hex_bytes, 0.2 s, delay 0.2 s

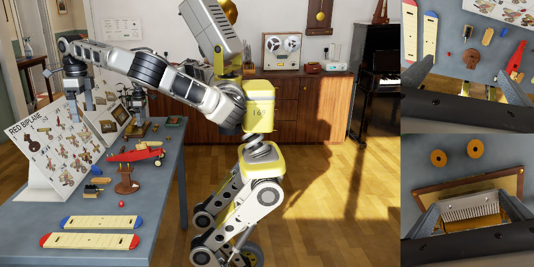R -328 556 1610, 0 100 0, -5 0 -100, 99. L -383 306 982, 0 100 0, 3 0 100, 110. Base. Camera 612, -1 37 93, 100 3 0

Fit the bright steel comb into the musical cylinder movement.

8017FF82A80080080045D800800800800800800000800800800
